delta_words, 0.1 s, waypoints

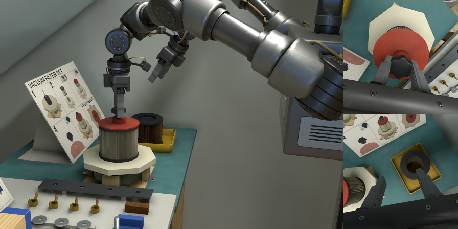R -41 300 1418, -50 84 22, 40 0 92, 60. L -143 362 1194, 0 100 0, 25 0 -97, 35. Base. Camera 575, 1 29 96, 100 -4 0

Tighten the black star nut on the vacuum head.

R left 1 L left 2 up 1 cw 30 close 35 B500500500
